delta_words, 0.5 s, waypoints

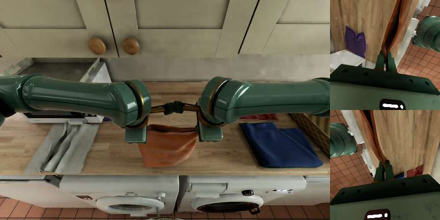R 112 366 268, 0 94 35, 0 -35 94, 5. L -72 367 265, 0 93 37, 0 37 -93, 7. Base. Head 0 46. Camera 1586, 0 72 70, 100 0 0

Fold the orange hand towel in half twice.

R down 36 away 9 tipnear 1 close 4 L down 35 away 10 tipnear 1 open 1 B500500500 E500501
